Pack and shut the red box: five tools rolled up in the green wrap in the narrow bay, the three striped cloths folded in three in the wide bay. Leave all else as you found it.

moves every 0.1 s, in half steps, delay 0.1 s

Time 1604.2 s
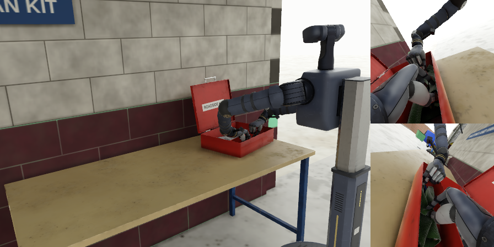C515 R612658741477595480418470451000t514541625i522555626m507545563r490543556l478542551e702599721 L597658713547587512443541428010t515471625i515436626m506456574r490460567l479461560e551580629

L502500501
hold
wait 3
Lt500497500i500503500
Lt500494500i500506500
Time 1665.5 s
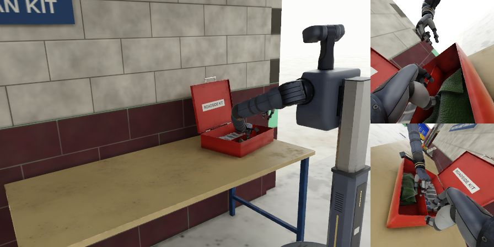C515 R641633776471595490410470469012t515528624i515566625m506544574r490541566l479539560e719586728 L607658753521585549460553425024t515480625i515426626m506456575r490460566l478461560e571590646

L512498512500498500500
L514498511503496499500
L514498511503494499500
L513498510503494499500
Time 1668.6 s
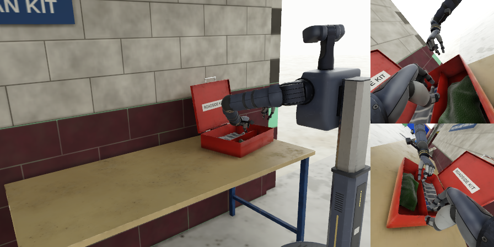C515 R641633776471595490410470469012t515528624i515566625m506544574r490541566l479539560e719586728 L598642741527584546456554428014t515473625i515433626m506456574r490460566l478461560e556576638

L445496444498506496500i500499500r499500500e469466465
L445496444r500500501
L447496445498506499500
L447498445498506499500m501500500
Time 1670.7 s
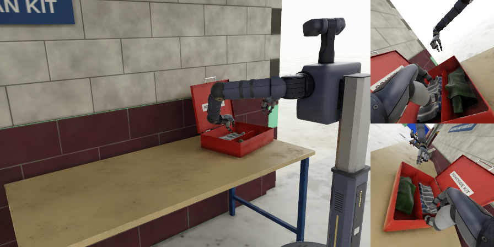C515 R641622776471595490410470469012t515528624i515566625m506544574r490541566l479539560e720576728 L569629710535584541451554431013t515473625i515434625m507456574r490460567l479461560e541554614

R500458500e498456499 L500458500e500458500
R500456500e500454500 L500456500e500456500
R500462500e497458501 L500462500e501460503
R500478500e496470500 L501478498e502474504
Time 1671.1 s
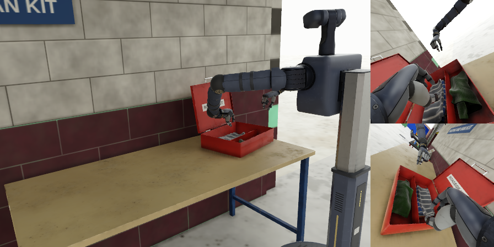C515 R641613776472595490410470469012t515528624i515566625m506544574r490541566l479539560e720567728 L569620711535584541451554431013t515473625i515434625m507456574r490460567l479461560e541545614

hold
hold
L499500502
hold
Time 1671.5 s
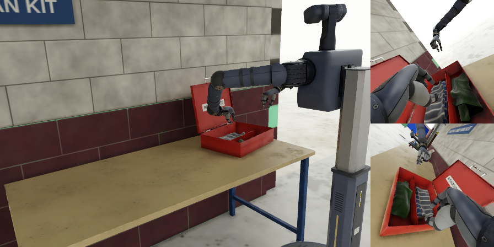C515 R640610776471595490410470469012t515528624i515566625m506544574r490541566l479539560e720563728 L569618710535584541451554431013t515473625i515434625m507456574r490460567l479461560e541542614

hold
B501500504
B502500516
B505500535
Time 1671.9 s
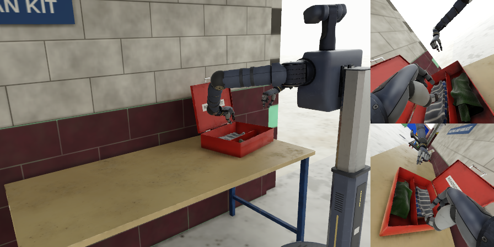C515 R640610776471595490410470468012t515528624i515566625m506544574r490541566l479539560e719563728 L569617710535584541452554431013t515473625i515434625m507456574r490460567l479461560e541542614

R494500499 L495502497 B508500551
R490498497 L491502495 B509500559
B509500559
B508500552
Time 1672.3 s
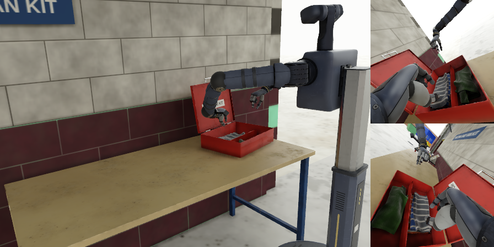C515 R615610772473595486415470457012t515528624i515566625m506544574r490541566l479539560e700563735 L553617697529584545461553425013t515473625i515434625m507456574r490460567l479461560e539542598

B506500538
B502500519
R508500502 L507496504
R508500502 L506498506
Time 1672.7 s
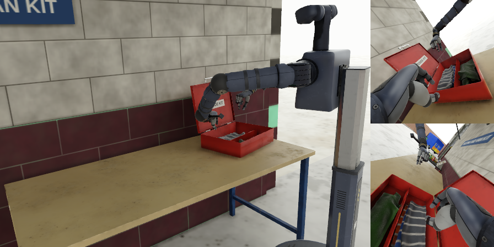C515 R593610765475595483421470447012t515528624i515566625m506544574r490541566l479539560e683563740 L541618683523584549471554421013t515473625i515434625m507456574r490460567l479461560e539542583

hold
hold
hold
hold
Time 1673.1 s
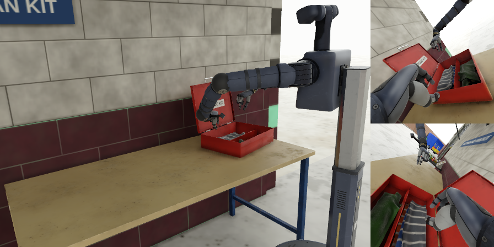C515 R595610766475595483421470447012t515528624i515566625m506544574r490541566l479539560e684563739 L542617685523584548470553421013t515473625i515434625m507456574r490460567l479461560e539542584

hold
hold
Rt500499500i500501500
Rt500493502i500508502m500501505r500499502
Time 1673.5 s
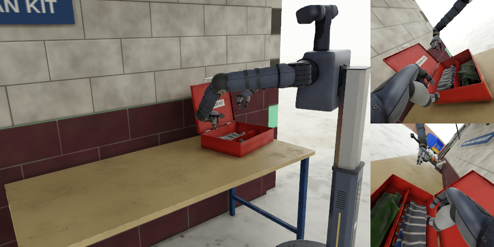C515 R595610766475595483421470447012t515528624i515566625m506544574r490541566l479539560e684563739 L542617685523584548470554421013t515473625i515434625m507456574r490460567l479461560e539542584

Rt499481502i501518502m499506525r500498516l501498508
Rt500470500i504530500m497530545r497517545l500503531
Rt500469497i504527498m500554542r496546552l496531546
Ri502516497m501547522r496560535l491559534
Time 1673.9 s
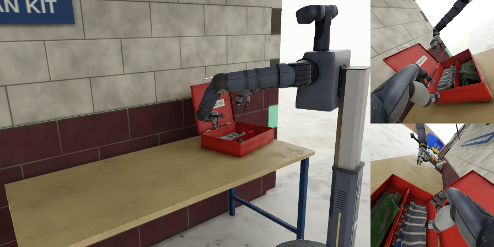C515 R595610766475595483421470447045t515509626i518586628m505551603r490540588l481536573e684563739 L542617685523584548470554421013t515473625i515434625m507456574r490460567l479461560e539542584

Rt500490498i502509498m499531505r500544510l492555510
Rm499515500r501522499l498531495
Rr501511498l500513494
Rl501507496
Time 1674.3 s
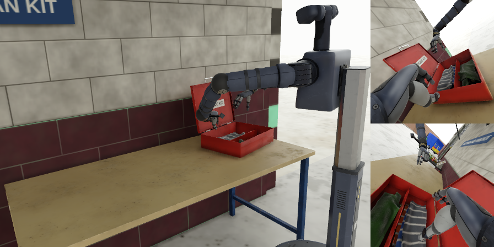C515 R595610766475595483421470447096t515488623i521605624m505603626r487600623l471596606e684563739 L542617685523584548470554421013t515473625i515434625m507456574r490460567l479461560e539542584

R498496499500502500500t500505501i500490501m500494499r500495499l501492503 L500500496t500505500i499495500
R494482499499510502500t500511501i500484501m500488499r500489500l500493504 L500498488500496500500t500514500i499486500
R488464500500518504500t500515501i500486501m500488500r500489500 L501496479499490502500t500521500i500479500
R482450499499526506500t500512500i500488500m500487500r500488500l500493503 L502492469499488502500t500525500i500475500
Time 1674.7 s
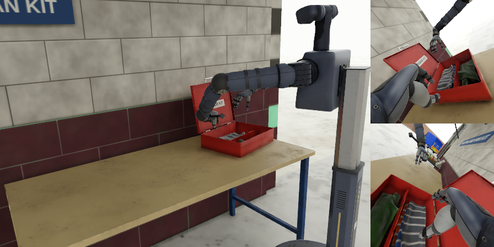C515 R594609766474595484419469450088t515494624i521595625m504599625r487599622l472596607e685563740 L542617684523584549471553420022t515479625i515427626m507456574r490460567l479461560e539542583

R479442497498530508500t500511500i500488500m500487501r500489500l501485502 L502490462498486503500t500525498i500476498
R478440498498532508500t500512500i500489500m500488500r500488500l501491502 L501492459496484502500t500518498i500484498
R478438498498532508500t500512500i500488500m500488500r500488500l500489500 L500492461497484501500
R475440499498532508500t500510500i500489500m500488500r500488500l500490500e528474507 L499492462499484502500
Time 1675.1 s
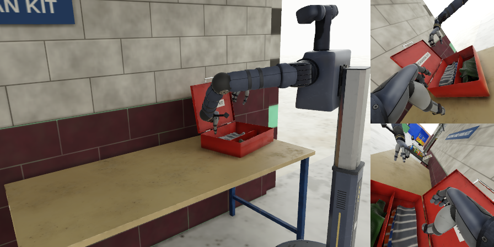C515 R589597766466594489412465468056t515510624i521579626m504583625r487584622l473583610e693560741 L542616676516586549479551417068t515509624i515397624m507456574r490460567l479461560e539540571

R475440499498532508500t500510500i500494500m500488500r500489500l500490500 L499492462498486503500
R475438499498532508500t500509500i500496500m500495500r500495500l500497500 L500492461496486502500
R475440499498532508500t500503500m500497500r500496500l500497500 L500492461497484501500
R470442503499532509500 L500494461499484502500
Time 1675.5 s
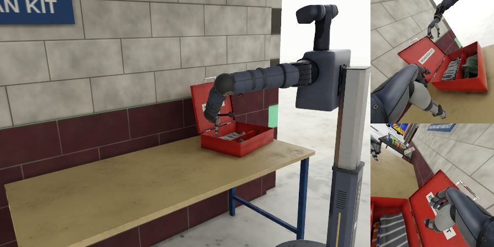C515 R584583766459591497409459491031t515523625i521569626m504569625r487570622l473573610e698555743 L541614668509587549488550414072t515512623i515395624m507456574r490460567l479461560e541540559

R466444510500532507500t501504499i500497499m500497499 L499494462499486502500
R462444513500532507500t500501500i500499500m500499500 L500494465499486502500
R460446516500532507500t500501500i500501500 L502494466497484501500
R458446517502532508500 L503494467497484501500
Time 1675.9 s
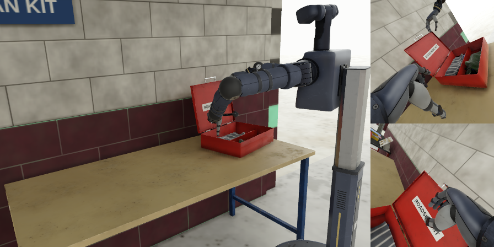C515 R576571768455589507412454512026t515526624i521566625m504567625r487568622l473571610e696548744 L541613659502587549498549413072t515512623i515395624m507456574r490460567l479461560e545543547

R458446517503532507500 L504494470497484501500
R459444518503534507500e452482499 L504496470497484501500
R458444519502534508500 L504496470498486499500
R457448521502532508500 L505494473498486499500
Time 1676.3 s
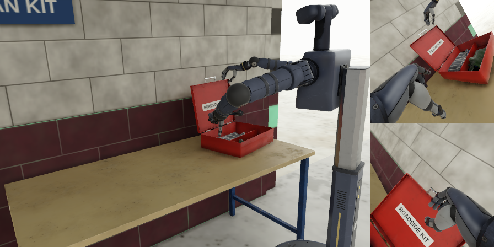C515 R567559772454586520420450532028t515525624i521568625m504568625r487568622l473571610e687544744 L542612652496589546508547412072t515512623i515395624m507456574r490460567l479461560e551549536

R455456525503532507500 L505494473497484501500
R448470532502530504500 L505496473497484501500
R443486538502526504500 L505496473498484499500
R442498542502520504500 L504496477498486499500
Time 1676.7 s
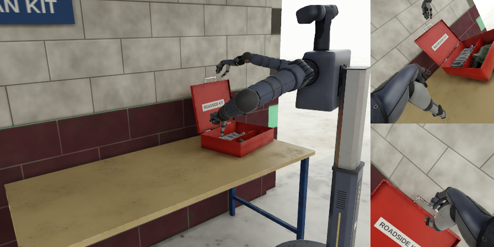C515 R557549778456584531432446549028t515525624i521568625m504568625r487568622l473571610e673542742 L542611646490589544518545412072t515512623i515395624m507456574r490460567l479461560e557552528

R449506539503516502500 L502496480498488499500
R460508532502512501500 L504496486498492499500
R475506522502508501500 L503498490500496500500
R491502511 L502498497500498500500
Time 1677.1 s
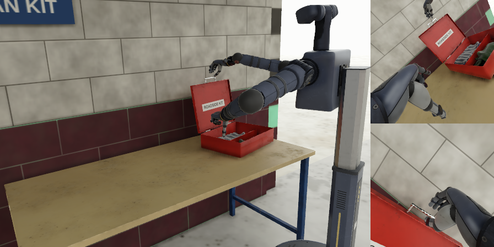C515 R546550787459583538439444556028t515525624i521568625m504568625r487568622l473571610e658541736 L543610641487590542527543414072t515512623i515395624m507456574r490460567l479461560e560552525

hold
hold
hold
hold
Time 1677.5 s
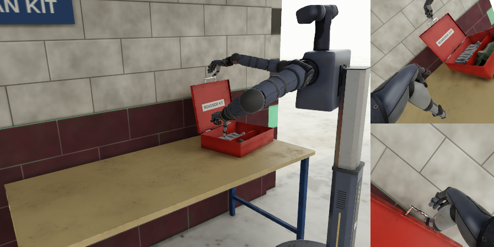C515 R545550788459582539440443557028t515525624i521568625m504568625r487568622l473571610e656541735 L543609641487590541527543414072t515512623i515395624m507456574r490460567l479461560e560552524

hold
R497502501
R496506502
R495510504
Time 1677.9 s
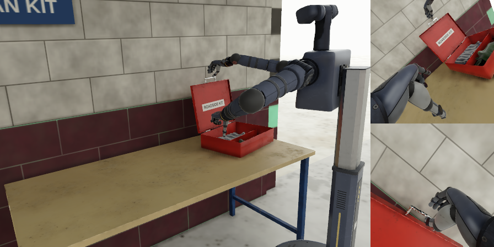C515 R544550788459582539440443557028t515525624i521568625m504568625r487568622l473571610e655541735 L543610641487590541527543414072t515512623i515395624m507456574r490460567l479461560e560552524

R497510505
R495510504
R495508504
R495508504 L501500498
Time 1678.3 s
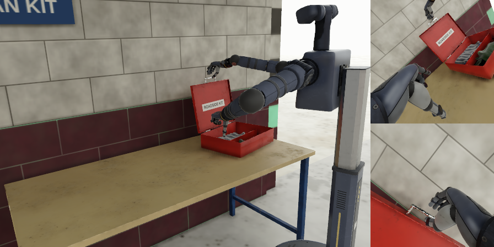C515 R543552789459582539440443557028t515525624i521568625m504568625r487568622l473571610e654541734 L543610641487590541527543414072t515512623i515395624m507456574r490460567l479461560e560552524

R497510505
R498510503
R497510505
R495510504
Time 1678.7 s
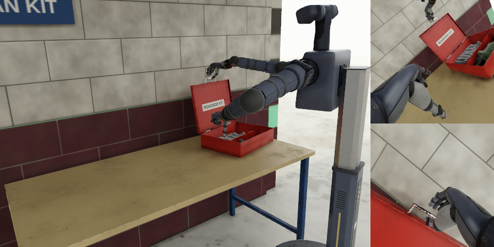C515 R543554790459582539440443557028t515525624i521568625m504568625r487568622l473571610e653542733 L543610641487590542527544414072t515512623i515395624m507456574r490460567l479461560e560552524

R493510503 L500500500
R495508504
R497508505
R498510503
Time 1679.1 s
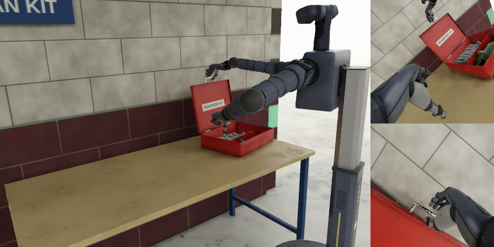C515 R541556791459582539440443557028t515525624i521568625m504568625r487568622l473571610e651542732 L543610641487590541527543414072t515512623i515395624m507456574r490460567l479461560e560552524

R496510502
R495508504
R495506504
hold
